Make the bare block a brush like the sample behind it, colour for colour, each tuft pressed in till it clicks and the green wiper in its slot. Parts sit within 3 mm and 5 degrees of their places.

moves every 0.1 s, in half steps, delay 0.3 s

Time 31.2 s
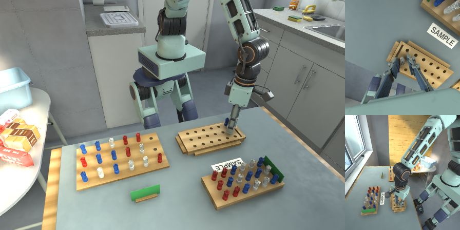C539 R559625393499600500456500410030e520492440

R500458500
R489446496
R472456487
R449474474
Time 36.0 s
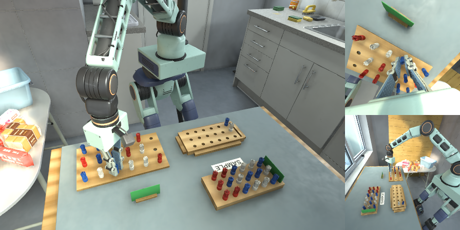C539 R463623347500600500456500410013e475512423

R565468525
R588482535
R598494540
R598500540
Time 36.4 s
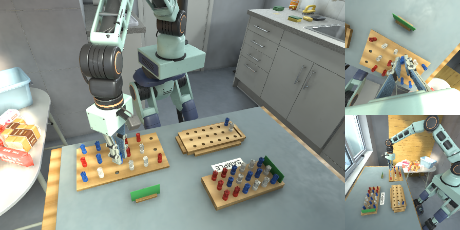C539 R473614351500600500456500410013e480504428

R597500538
R597500538e532478518
R598500540
R598500540
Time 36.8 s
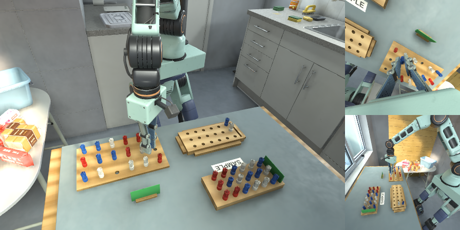C539 R492613358499600500456500410013e489497433

R598500540
R597500538
R599500539
R599500539
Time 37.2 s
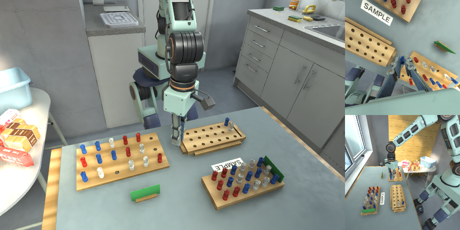C539 R514613367499600500456500410013e498492437

R597500538
R597500538
R598500540
R594500538
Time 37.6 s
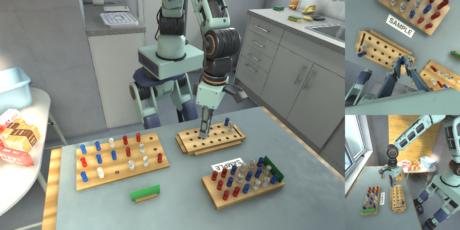C539 R535613375499600500456500410013e507490439

R582504532
R564508526
R541514516
R522518508
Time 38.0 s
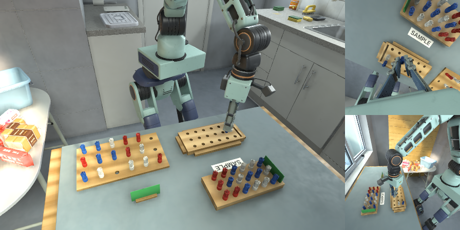C539 R556614383499600500456500410013e516490441

R510524503
R503530500
R500530500
R500528500
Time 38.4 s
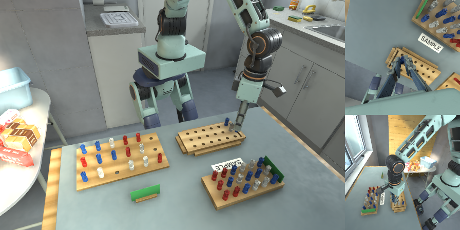C539 R562618385499600500456500410013e520492439

R500522500
R499518498
hold
hold
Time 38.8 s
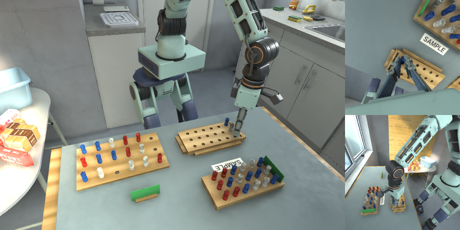C539 R562624385499600500456500410013e521495436

R500518500
R500528500
R500532500
R500532500
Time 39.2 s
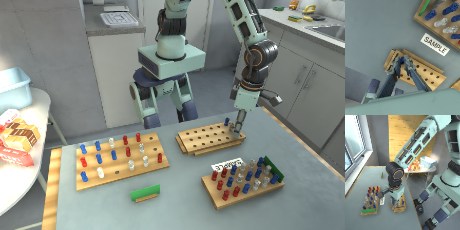C539 R562624385500600500456500410013e521495436

R500520500
R500508500
R500504500
hold
hold
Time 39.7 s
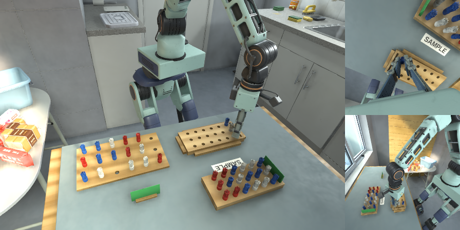C539 R562624385499600500456500410013e521495436

R500504500500500500517
hold
hold
hold
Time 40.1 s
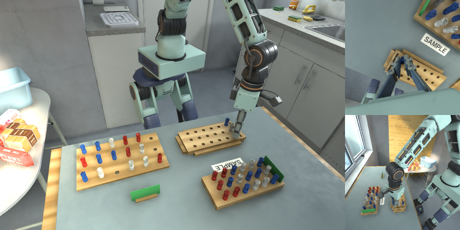C539 R562625385499600500456500410016e521495436

R500484500
R500458500
R489446496
R471456490
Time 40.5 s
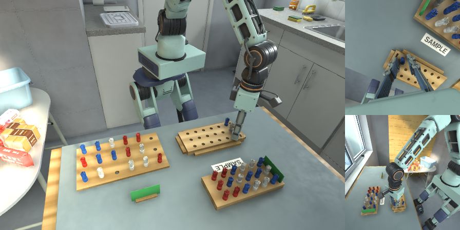C539 R562623385499600500456500410030e521495436

R447474478
R423486467
R406494462
R402500460e450502488
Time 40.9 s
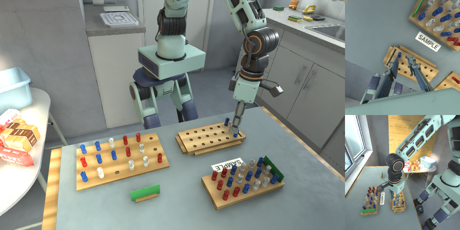C539 R553614382500600500456500410030e516491440

R402500460
R403500457
R404500459
R402502460
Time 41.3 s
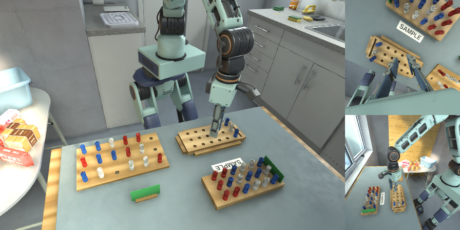C539 R534614375500600500456500410030e506491439

R402502460
R405500460
R403500462
R402500460
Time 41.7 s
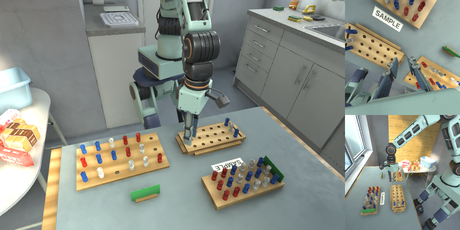C539 R510614365500600501456501410030e497493436

R410506464
R427516469
R449522477
R469522486
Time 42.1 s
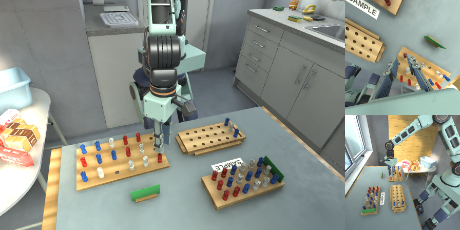C539 R492614358500600501456501410030e488498432

R485516494
R496506498
hold
R500500500
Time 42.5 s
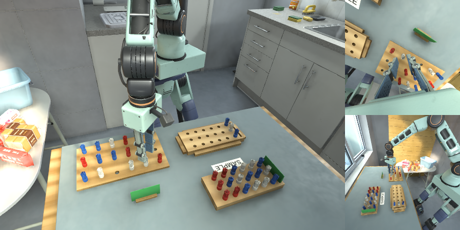C539 R484619354500600501456501410030e485502428

hold
R500512500
R500532500
R500540500
R500534500
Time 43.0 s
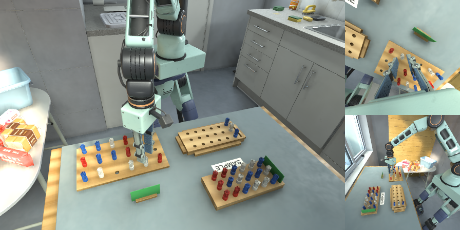C539 R484621354500600500456500410030e485502428

R501520502
R501510502
hold
hold
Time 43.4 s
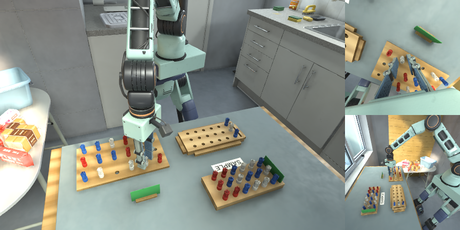C539 R484627354500600500456500410030e484505426

R500500500500500500470
hold
hold
hold
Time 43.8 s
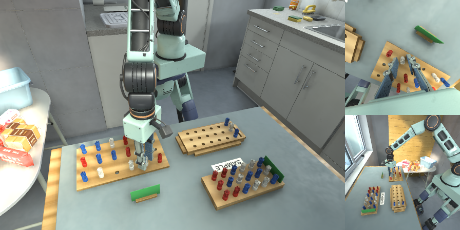C539 R484627354500600500456500410025e484505425

hold
hold
hold
hold
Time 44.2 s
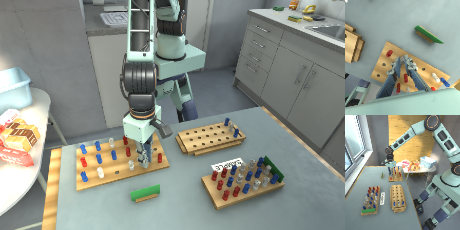C539 R484627354500600500456500410013e484505425

R500470500
R503442500
R519438508
R538452516
R568470528
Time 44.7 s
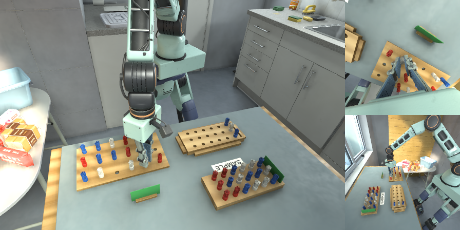C539 R484623354500600500456500410013e485502428

R591484538
R602494542
R603500543
R603502543
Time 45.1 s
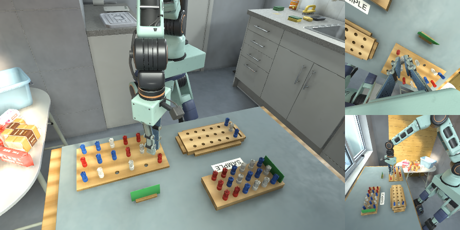C539 R495614359500600500456500410013e492496434

R600500543
R602500542e534490514
R603500543
R603500543
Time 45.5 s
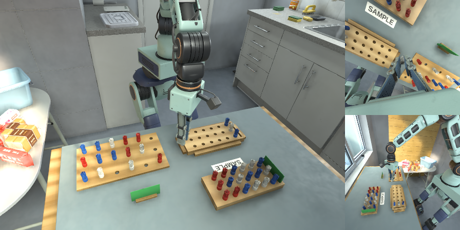C539 R518613368499600500456500410013e501491438

R600500543
R584504536
R566508529500500497500
R542514518
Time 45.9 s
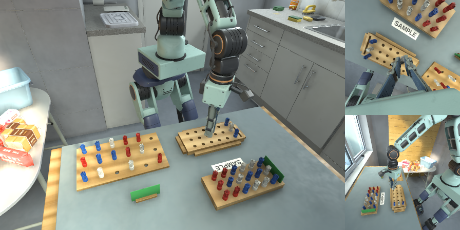C539 R543613378499600500456500410013e510490440

R523518510
R510526503
R503530500
R500530500
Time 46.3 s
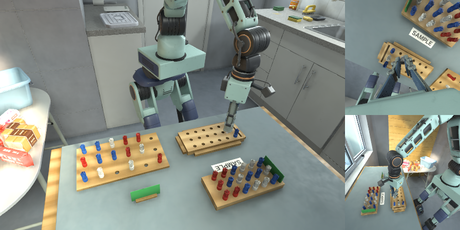C539 R553616383500600500456500410013e515491440

R500528500
R500524500
R500516500
R500508500
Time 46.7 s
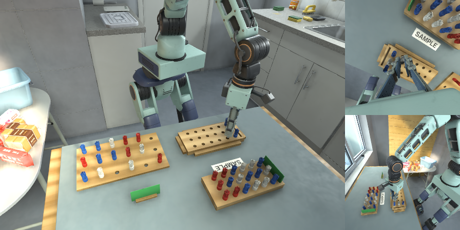C539 R554623383500600500456500410013e516494436

hold
hold
R500518500
R500528500
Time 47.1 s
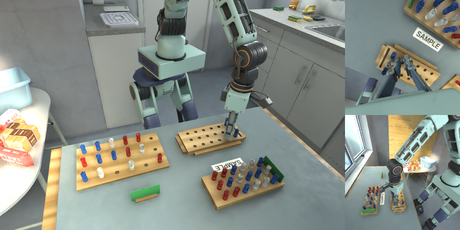C539 R554624383500600500456500410013e517494436

R500534500
hold
R500520500
R500508500
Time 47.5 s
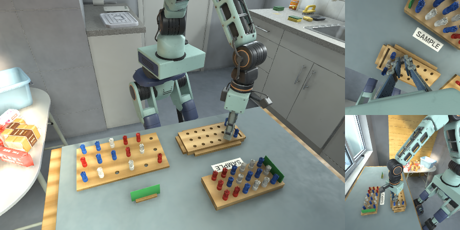C539 R554625383500600500456500410013e517495435

R500506500
R500504500
hold
hold
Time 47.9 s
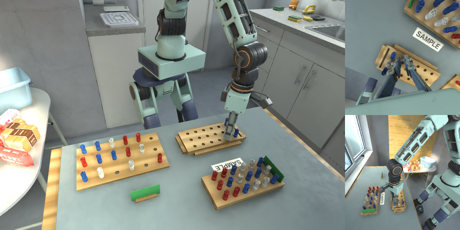C539 R554625383500600500456500410013e517495435

R500504500500500500517
hold
hold
hold
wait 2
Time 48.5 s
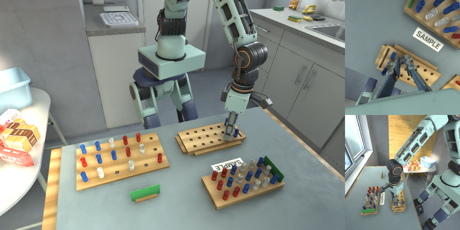C539 R554625383500600500456500410025e517495435

R500486500
R500458500
R489446496
R469456494
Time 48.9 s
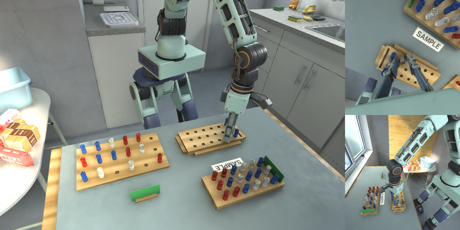C539 R554623383500600500456500410030e517494436

R443474486
R414486479
R398494474
R392500473
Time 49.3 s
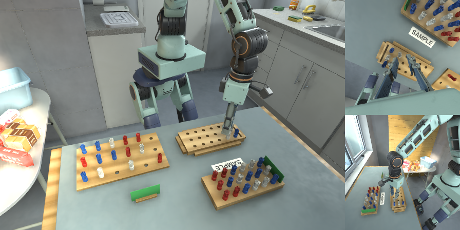C539 R548615381500600500456500410030e512490441

R395500473
R395500473
R395500473
R392500473e451508493
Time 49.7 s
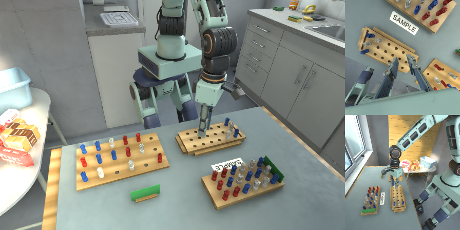C539 R525614376501600500456500410030e502489441

R395500473
R396502475
R396500472
R394500472
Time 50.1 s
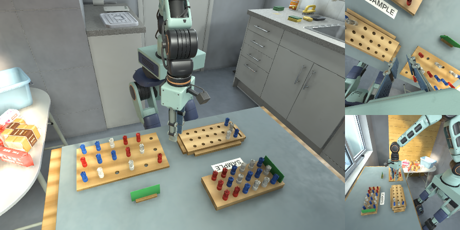C539 R501614370501600501456501410030e492491440

R392500473
R393500475
R405506476
R421516481
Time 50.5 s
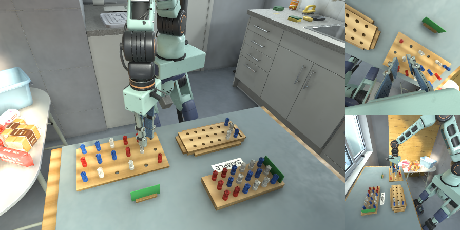C539 R478614365501600501456501410030e482495437

R445522485
R465522492
R483516495
hold
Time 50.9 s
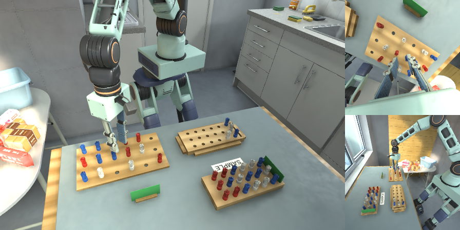C539 R460617360501600501456501410030e474501434

R500502500
hold
hold
R502520499
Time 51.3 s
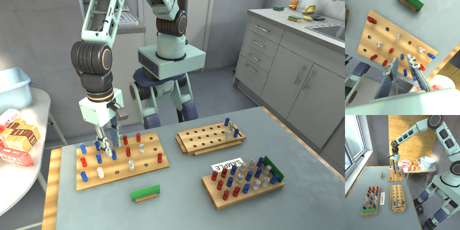C539 R458619360500600500456501410030e473502433

R502540499
R500540500
R500526500
R500514500
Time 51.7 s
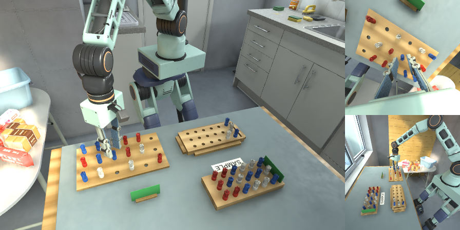C539 R459624360500600501456501410030e473504431

R500506500
hold
R500500500498500501470
hold
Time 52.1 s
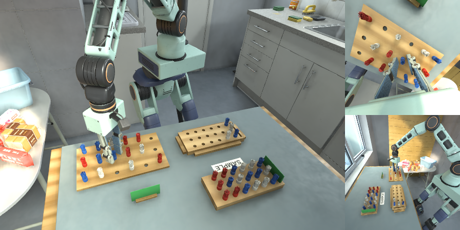C539 R459627360500600500456501410030e472506430

hold
hold
hold
hold
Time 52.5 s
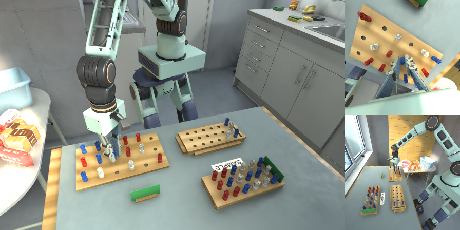C539 R459627360500600500456500410013e473505430

hold
hold
R500470500
R501442502
R518438506
